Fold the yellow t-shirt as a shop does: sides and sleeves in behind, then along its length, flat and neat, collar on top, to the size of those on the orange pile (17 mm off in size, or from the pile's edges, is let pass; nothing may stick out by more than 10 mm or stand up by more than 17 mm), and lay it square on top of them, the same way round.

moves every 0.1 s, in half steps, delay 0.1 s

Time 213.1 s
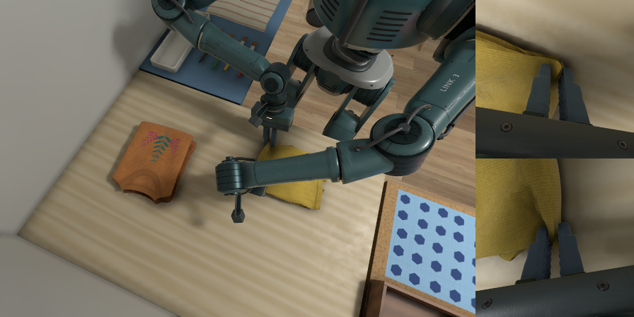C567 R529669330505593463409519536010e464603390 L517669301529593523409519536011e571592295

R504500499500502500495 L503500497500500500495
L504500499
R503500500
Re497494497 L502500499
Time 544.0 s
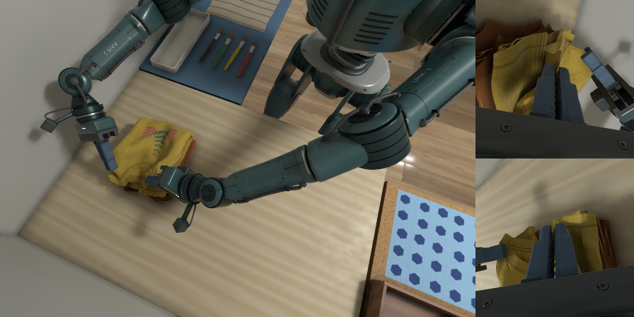C567 R423650301523565427421556525003e461603397 L448650295416547525456412518003e557584295

R494514497507502501500 L511512492
R494510497506500500500 L514510489503500497500
R497510497 L514510489503500497500
R496510499503500500500 L514510489
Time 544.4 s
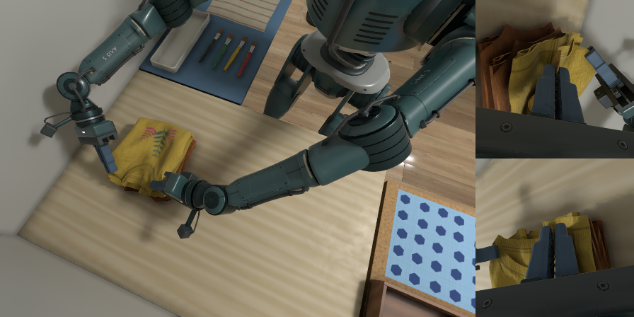C567 R422652301522568430421555527003e462602392 L450653293417548527454413517003e557585294

R497510500 L514508492500500497500
R497508500 L516506493
R497508500501500499500 L513504493501500499500
L510504496501500499500
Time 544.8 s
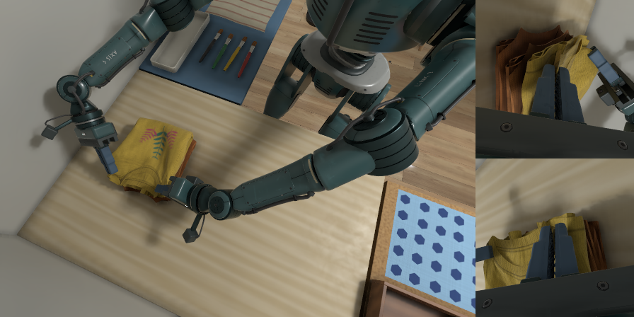C567 R422654301523568431421554528003e464602389 L454654291418550527453413516003e559585292

R499502499
L503500500501500499500
hold
hold
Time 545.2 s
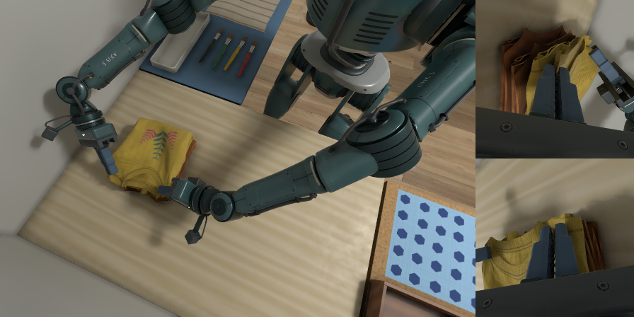C567 R422655301523569431421555528003e465601386 L455655291418550528452414515003e560585292

R500496500 L492498503499500501500
R500492503 L484496507
R501486504499502501500 L479492513499500504500
R503482506496500501500 L476486515497500506500
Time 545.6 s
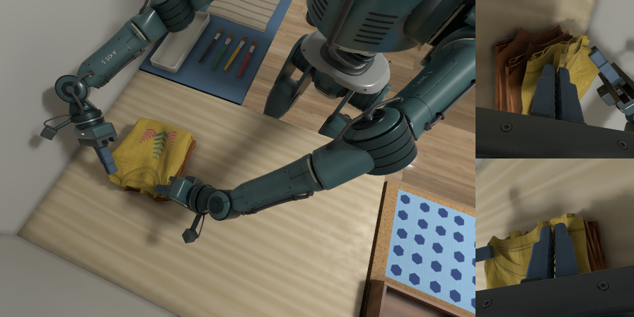C567 R422654301523569431421554528003e464601388 L453654292418550528453413516003e559585293

R504476507493500504500 L477478520494498506500
R503472508490500507500 L480472520491498506500
R503470511490500510500 L489470517490498507500
R504468513490500510500 L494468514491498506500
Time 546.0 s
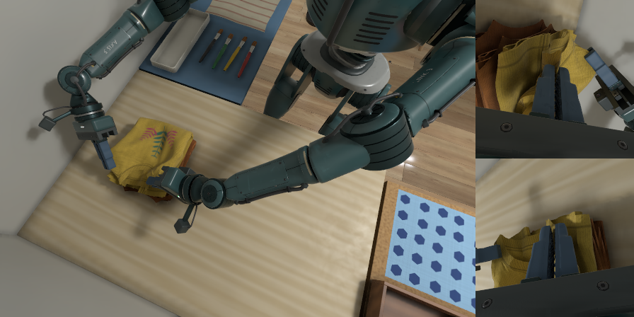C567 R422649302520566428419553526003e460602398 L449650295416548525456412519003e557584294

R506472511491500508500 L501468513490498504500
R503474511491502506500 L504468513489500503500
R503476511491502506500 L507468513490500501500
R501476513493500507500 L510468513492500503500
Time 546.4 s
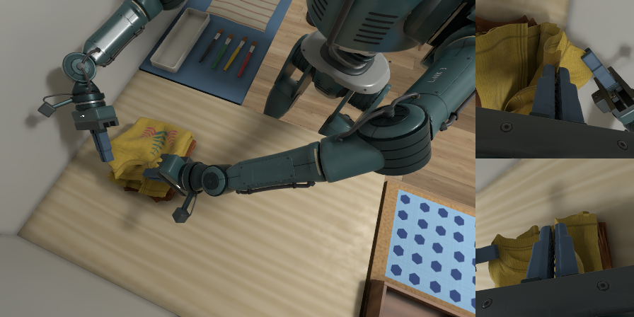C567 R423643305516562423416549523003e458602408 L448643298414546520459413526003e560579291

R503478514494500506500 L510466513492500503500
R504478513494500506500 L511468514490500501500
R504478513493500507500 L511468517490500501500
R504476516493500507500e496490533 L513468516489500503500
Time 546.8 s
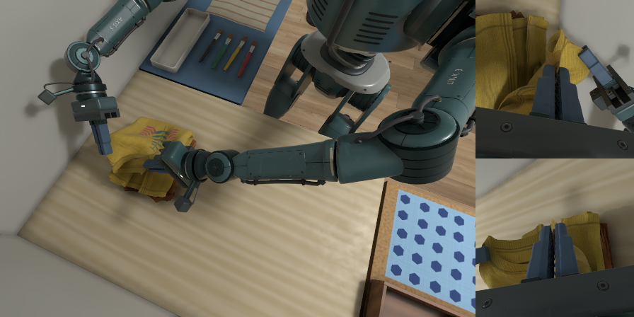C567 R424637308512559420414546521003e457601415 L451635301413547516460414533003e565576287

R506476517496500507500e496486533 L511470517489500503500
R506476517496500507500e497486531 L513474518490500501500e514494492
R506478520499498507500 L513474518490500501500e513494490
R507476524500496506500 L513472521492500503500e513496490
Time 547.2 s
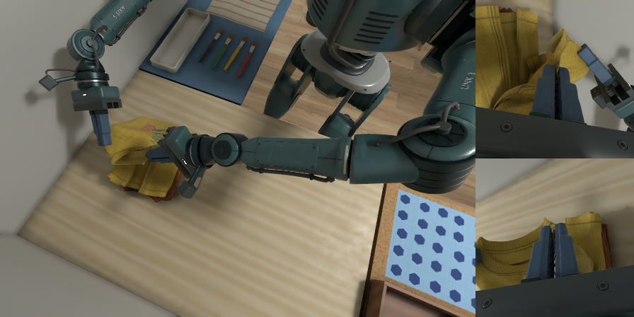C567 R425633311509556418411542519003e456599422 L453630305412546513461416539003e569575283

R510476524501496507500 L515474521492500503500e511494492
R511474526501496507500 L514474523489500503500
R511476528503496506500 L515476524489500503500
R510476530503496506500 L515476524490498501500
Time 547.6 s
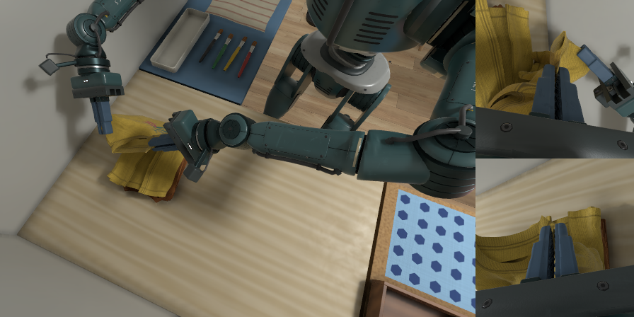C567 R427627317508557419409537517003e455596429 L457623310411545509463419546003e572573281

R513480530501496507500 L517478526490498501500
R513482530500496506500 L517480526490500501500
R513486530500496506500 L517484526489500503500
R513488530503496506500 L517486526490500504500
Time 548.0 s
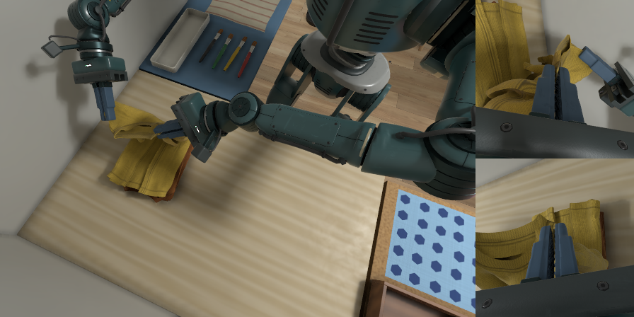C567 R429623324508559419407533515003e456593436 L460619315411545505464422551003e574572280

R513492530504494504500 L515488527492500503500
R513494530507492504500 L515488527493500501500
R514496531508492503500 L514488531493500501500
R514496531508494503500 L514490531492500503500
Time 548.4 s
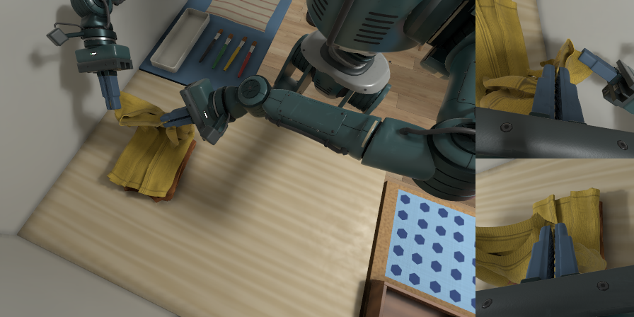C567 R432621330509562422405529512003e457591441 L464616321410543502465425556003e574572280

R514498534508494503500 L514490531492500503500
R514498534508492503500 L515492530493500504500e491496506
R514498534508492503500 L515492533493502504500
R514498534508494503500 L515494535493502501500
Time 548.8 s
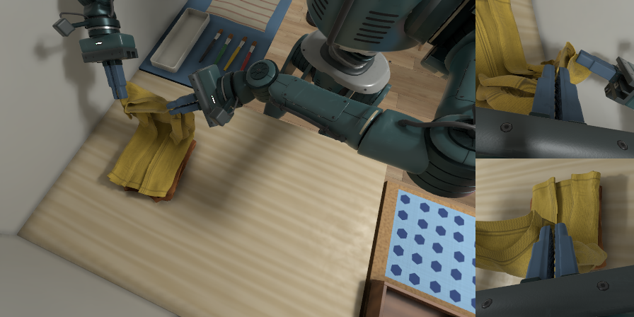C567 R435620337512567426404527509003e458589446 L467614327409541499467427560003e573571281

R517500534508494503500 L515496535493500501500
R514498534508492503500 L513494533492500503500
R513500530508492503500 L513496530493500504500
R511500526507494501500 L511496526494500503500
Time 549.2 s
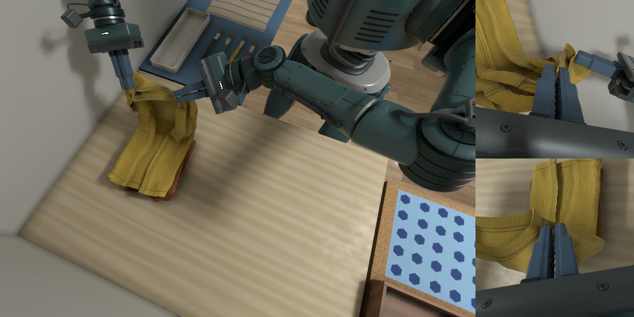C567 R438620344514571431403524506003e459586451 L470613335408539497468430564003e570571283

R508500520504496501500 L508500520
R506500514503498503500 L504500513497500500500
R504500507 L503500508
hold
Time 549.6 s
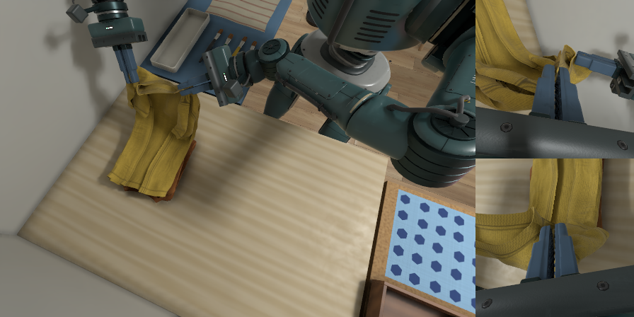C567 R440620348514574434403523504003e461585454 L472613338408538496469431565003e568571284

hold
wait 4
R500500500496500499500
R500498497493500496500
R500498497489502494500
